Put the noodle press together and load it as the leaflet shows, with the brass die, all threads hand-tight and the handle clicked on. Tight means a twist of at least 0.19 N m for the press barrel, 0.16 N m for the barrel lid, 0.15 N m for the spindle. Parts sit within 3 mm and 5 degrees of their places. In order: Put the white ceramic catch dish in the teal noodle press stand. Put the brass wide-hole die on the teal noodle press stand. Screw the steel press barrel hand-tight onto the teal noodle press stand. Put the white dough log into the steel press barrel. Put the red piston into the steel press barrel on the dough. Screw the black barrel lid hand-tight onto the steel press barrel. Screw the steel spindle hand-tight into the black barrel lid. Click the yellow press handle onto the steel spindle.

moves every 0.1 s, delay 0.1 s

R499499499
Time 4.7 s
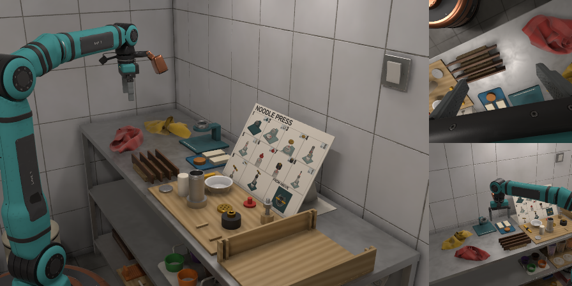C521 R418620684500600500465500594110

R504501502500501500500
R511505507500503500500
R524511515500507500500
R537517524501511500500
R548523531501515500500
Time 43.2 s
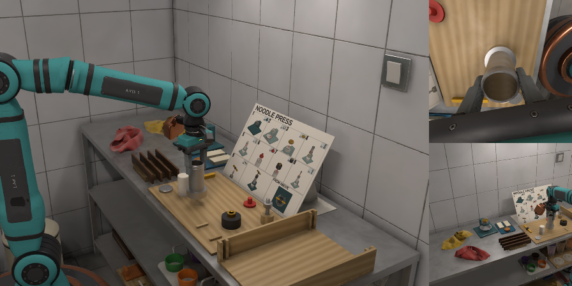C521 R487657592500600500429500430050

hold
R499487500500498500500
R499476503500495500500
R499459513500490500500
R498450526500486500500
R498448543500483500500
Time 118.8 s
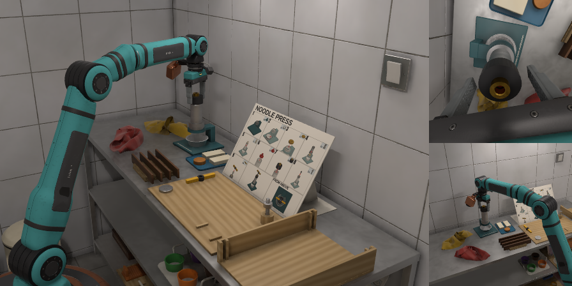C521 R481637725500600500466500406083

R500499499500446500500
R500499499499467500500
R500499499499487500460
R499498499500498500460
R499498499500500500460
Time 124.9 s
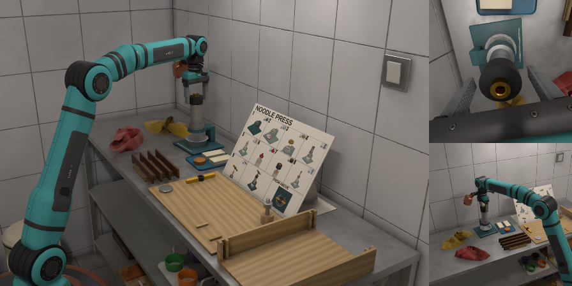C521 R481638725500600500439500421084

R499498498500454500460
R500498499499476500460
R499498499499493500490
R499498498499500500490
R499498498499517500490
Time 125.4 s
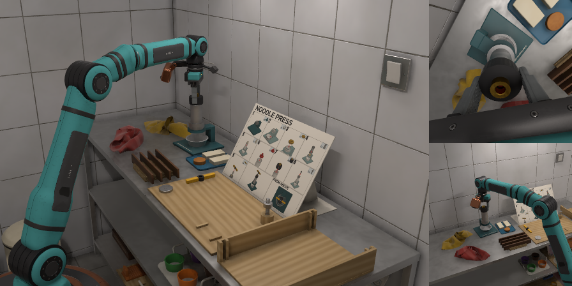C521 R481638725500600501486501401058

R499499498500540500500
R499499498500557500500
R499499498500564501500
R499499498500565501500
R499499499500565501500
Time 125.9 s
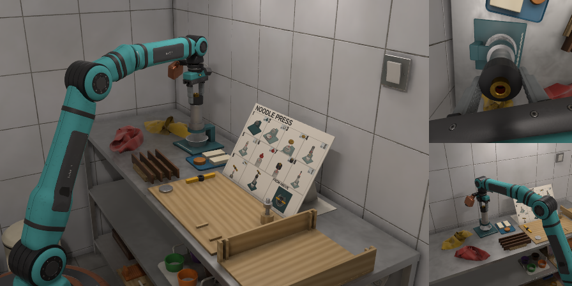C521 R481638725501600500425501434058

R499499499500565501500
R499499499500565501500
R499499499500565500500
R499499499501565500500
R499499499501565500500
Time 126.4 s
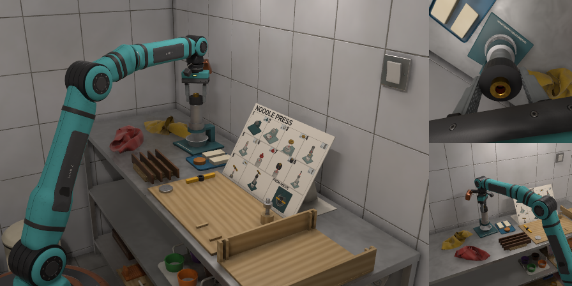C521 R481638725500600500403501523058

R500499499501565500500
R500499499501565500500
R500499499501564500500
R500499499501564500500
R499499499501565500500
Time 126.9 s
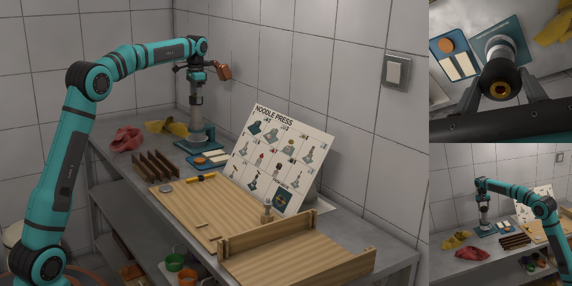C521 R481638725500600499481501598058

R499499499501565499500
R500499499501565499500
R500499499501564499500
R500499498500565499500
R500499498500564499500
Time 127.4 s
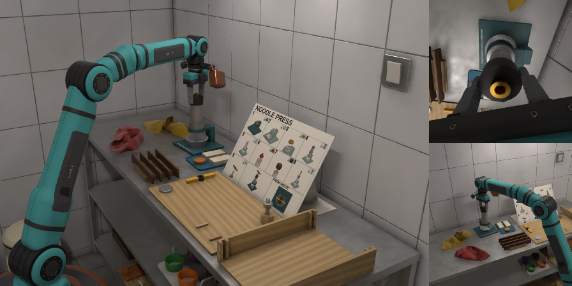C521 R481638725499600500575501566058

R500499498500557499500
R500498498500547499500
R500498498500535499500
R500498498500526499500
R499498498500516499500
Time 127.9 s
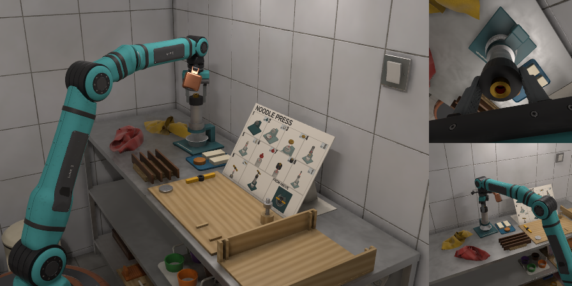C521 R481638725499600500600501494058

R499498498500508499500
hold
hold
R500499499500503500525
hold
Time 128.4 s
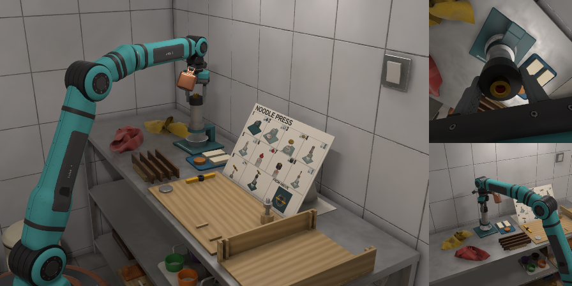C521 R481638725500600500599500486058

hold
R499498499
hold
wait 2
R499489499500497500500
R500479498500493500500
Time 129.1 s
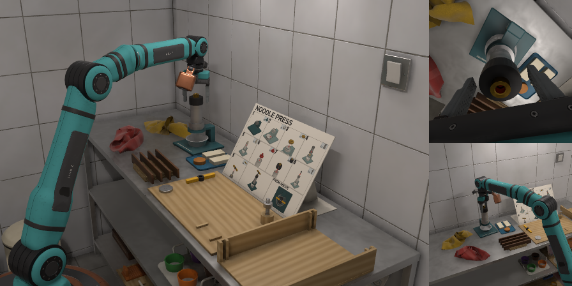C521 R481638725500600500599500483083

R500470497500489500500
R501470493500488500500
R506476482500485500500
R511483466500481500468
R518489448500475500500
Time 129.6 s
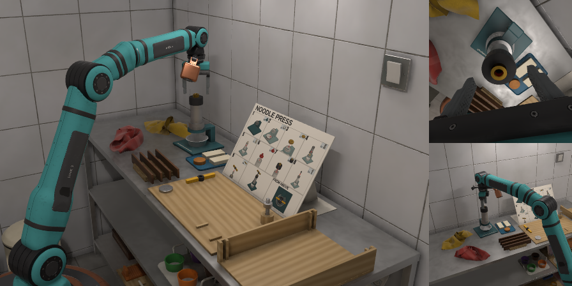C521 R483627722500600500600500503083

R522493436500469500500
R525497430500465499500
R526500428500463499500
R525502428500461499500
R525503428500459500500
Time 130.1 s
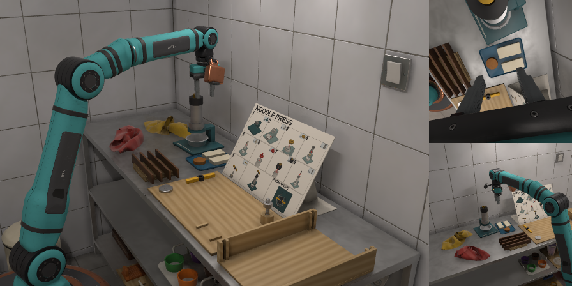C521 R494626692500600500585500552051

R526504428500458499500
R526505428499458499500
R526507428499457499500
R526508428499456499500
R526509428500456499500
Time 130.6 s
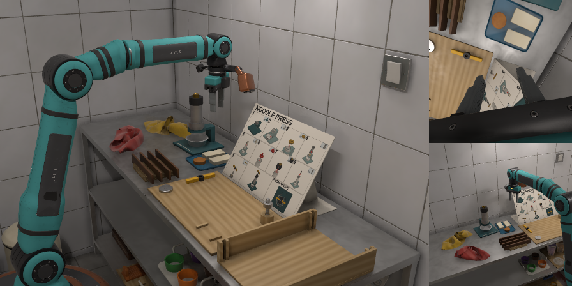C521 R505628663499600500539500592051

R525509428500456499500
R525510429500456499500
R525512429500456499500
R525513429499456499500
R525514430499457499500
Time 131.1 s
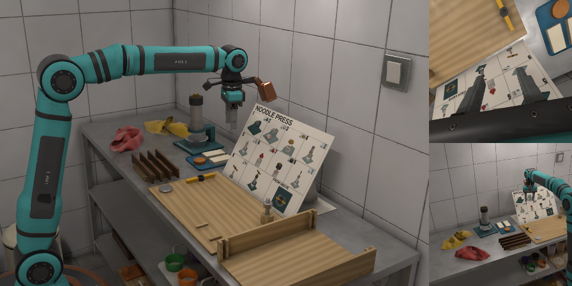C521 R518634627500600501463499593051

R525516430499457500500
R525517431500458500500
R525519431500460500500
R524521432500461499500
R523524433499463499500
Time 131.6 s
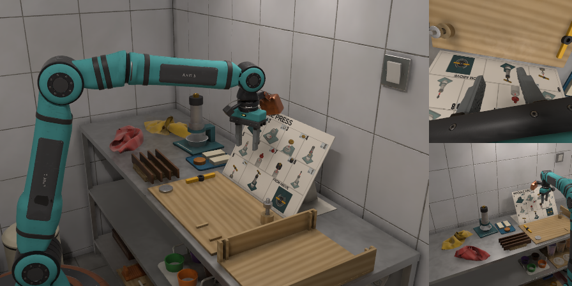C521 R530642595500600501413499549051

R523527435499465499500
R522530439499468500500
R520531445499471500500
R514527459499478500500
R509521473499485500500
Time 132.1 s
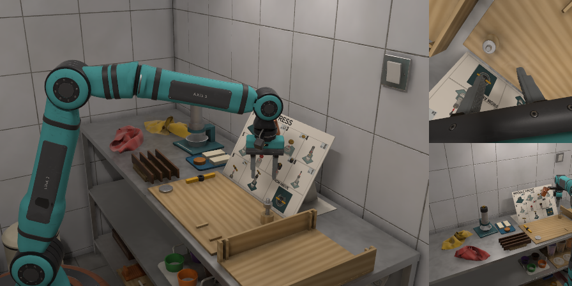C521 R541656567500600501400500499051

R503511488
R501504496
hold
hold
hold
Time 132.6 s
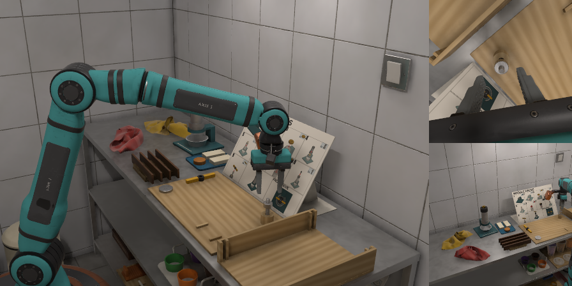C521 R543661562500600500401500490051

hold
R498499502
hold
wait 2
R499505501
R499513501
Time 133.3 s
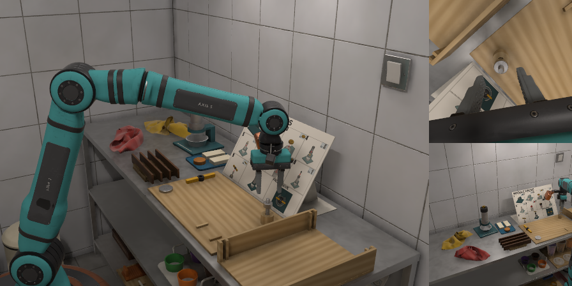C521 R543661563500600500401500490051

R498523501
R498528501
R498526501
R499519500
R499510500
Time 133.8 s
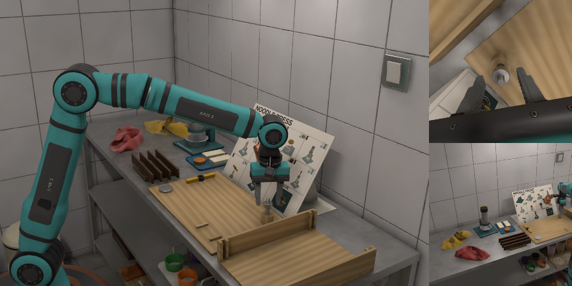C521 R542673563500600500401500490051

hold
hold
R499498501500499499460
R499498501500499500460
R498498501500500500460
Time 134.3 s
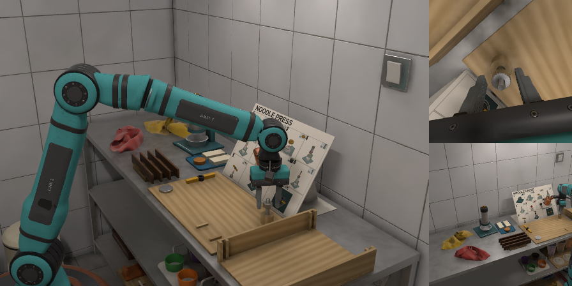C521 R543674563500600500401500489035

R499499500500500500473
hold
hold
hold
R499487500
R499474500
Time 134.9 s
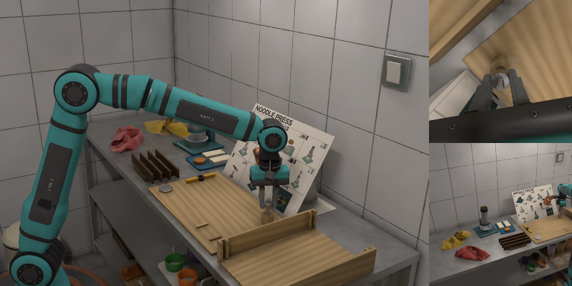C521 R542674563500600500401500489027

R499464501
R498465501
R499477501
hold
hold
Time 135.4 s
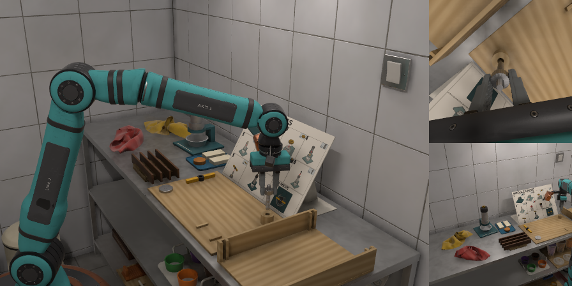C521 R542661563500600500401500489027

hold
hold
R495496509500498500500
R492493519500495500500
R486489536500491500500
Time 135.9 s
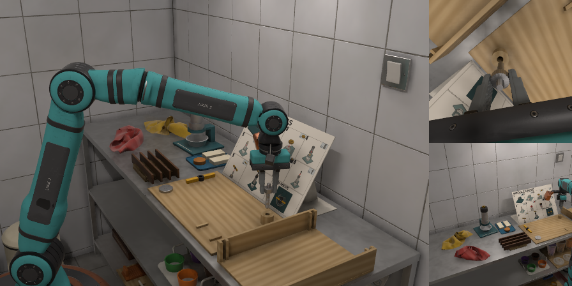C521 R541661565500600500401500486027

R481485549500486500500
R477482559500482500500
R475479564500480500500
R474478566501478500500
R474476566501477500500
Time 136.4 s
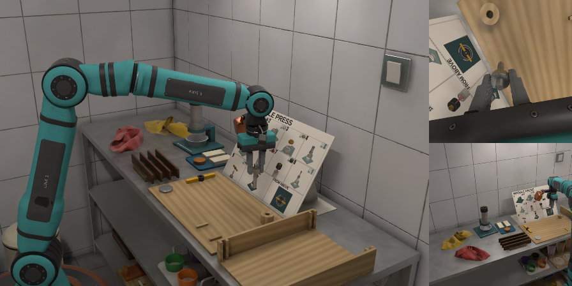C521 R532653591500600499408500460027

R474476565501476500500
R475476565500475500500
R475475565500474501500
R475474565501473501500
R475474565501473501500
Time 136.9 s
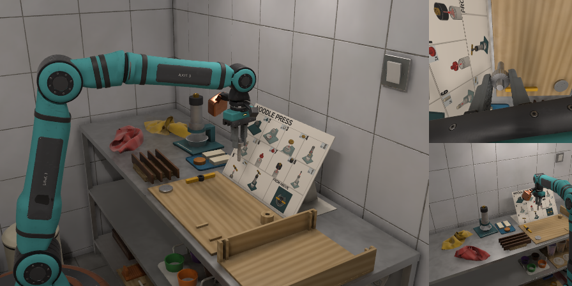C521 R520642621500600499432500427027

R475474565501473500500
R475474565500473500500
R476474565501472500500
R475474564501472500500
R475473564501472500500
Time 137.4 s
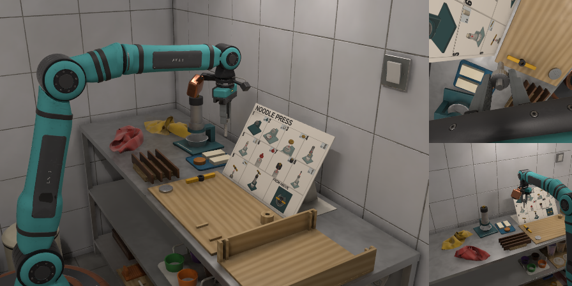C521 R510632648500600500465500406027

R475473564500473500500
R476475565500473501500
R476475565500474501500
R475476565501474500500
R475476564501475500500
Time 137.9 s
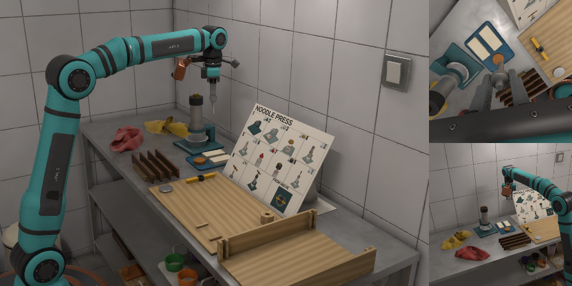C521 R499621678500600499508499400027

R475478564501476500500
R475479565500477500500
R475482565500478500500
R475485563500480500500
R477489558501483500500
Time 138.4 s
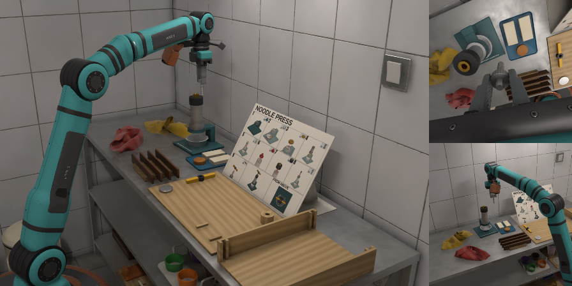C521 R487612709500600499544499410027

R482494545501487500500
R487498531501491500500
R493499515
hold
R499498500
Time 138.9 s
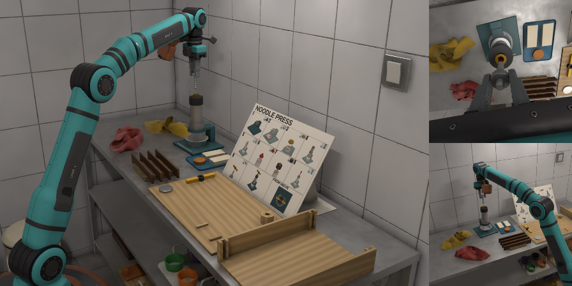C521 R480610725500600500558500419027

hold
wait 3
R500498497
hold
R500498497
hold
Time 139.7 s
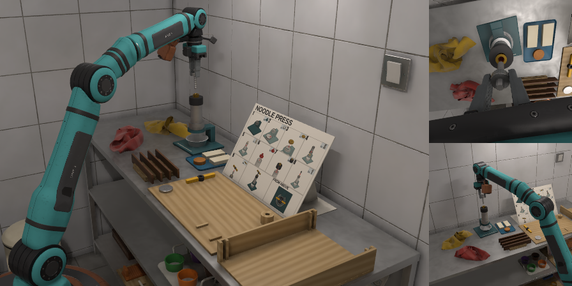C521 R481610725500600500558500419027

hold
R499506498
R500513498
R500516498
R500512499
R499510499
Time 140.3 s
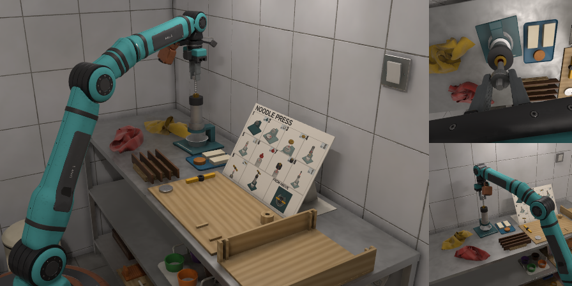C521 R481615725500600500558500419027

R499508499
hold
R499501498
hold
hold
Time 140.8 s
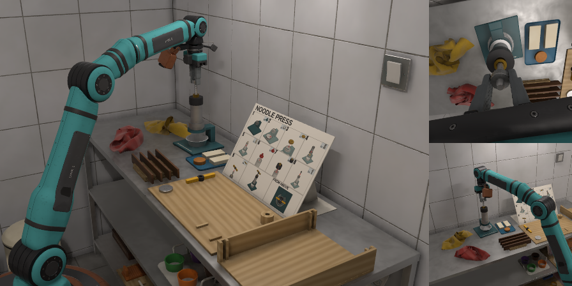C521 R481618725501600500558500419027

R499500498500523501500
R500500498500546501500
R500500498500562501500
R499500499500565500500
R499500499500565500500
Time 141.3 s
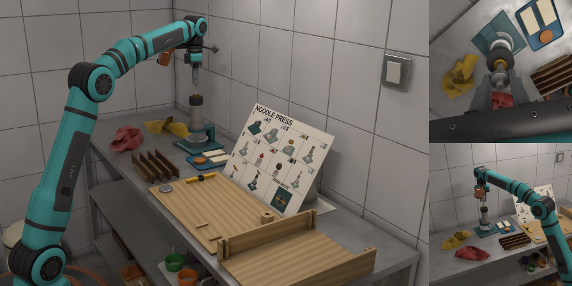C521 R481618725500600500495500400027

R499500499500565500500
R500500498500565500500
R500500498500565500500
R500500498500565500500
R500500498500566500500
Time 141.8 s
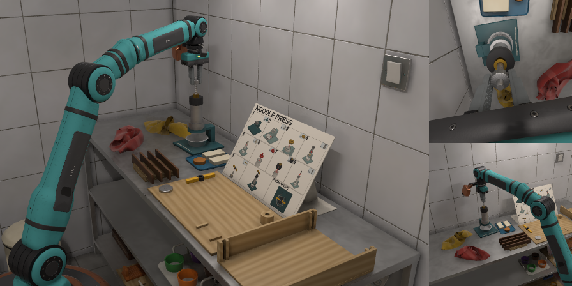C521 R481619726500600500417500445027

R500500498500566500500
R500500498500566500500
R499500498500565500500
R499500498500565500500
R499500498500565500500
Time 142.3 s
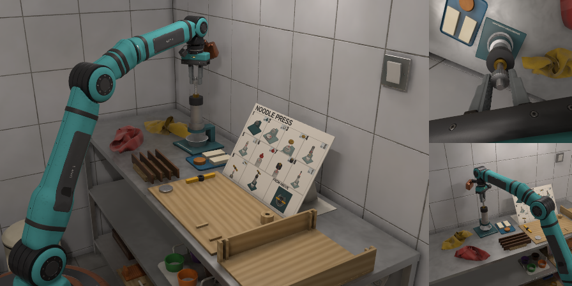C521 R481619726500600500416500554027

R499500497500565500500
R499500497500565500500
R499500497500565500500
R499500497500566500500
R499500498500566500500
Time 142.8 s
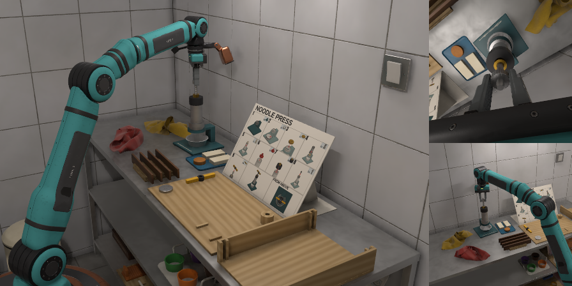C521 R482619725500600500504500600027

R499500498500565500500
R499500498500565500500
R499500498500565500500
R499500498500565500500
R499500498500564500500
